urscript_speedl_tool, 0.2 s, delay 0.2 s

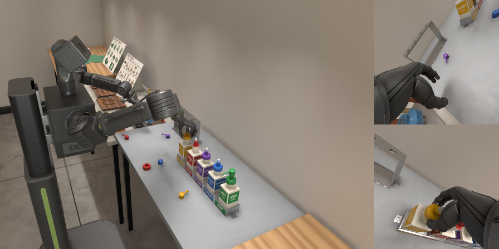R 25 670 1197, -1 100 0, 98 1 22, 32, tips 13 17 104, 21 61 105, 5 62 105, -8 35 48, -18 34 44. L -239 739 1511, 0 100 0, -100 0 3, 45, tips 12 -11 104, 20 -68 105, 5 -68 106, -8 -34 55, -18 -33 50. Base. Camera 829, 2 45 89, 100 -4 0

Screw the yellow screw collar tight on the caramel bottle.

speedl(in_tool([-0.004, -0.001, 0.001, 0.01, -0.03, 0.09]), a=5) # right
rq_move(201) # right
set_thumb([0.000, 0.000, 0.000]) # right
set_index([0.000, 0.000, 0.000]) # right
set_middle([0.000, 0.000, 0.000]) # right
set_ring([-0.005, 0.004, -0.003]) # right
set_little([-0.001, 0.005, -0.005]) # right
speedl(in_tool([-0.003, 0.002, 0.001, 0.00, 0.00, 0.00]), a=5) # left
rq_move(112) # left
set_thumb([0.000, 0.000, 0.000]) # left
set_index([0.000, 0.000, 0.000]) # left
set_middle([0.000, 0.000, 0.000]) # left
set_ring([0.000, 0.000, 0.000]) # left
set_little([0.000, 0.000, 0.000]) # left
set_base([0.000, 0.000, 0.00])
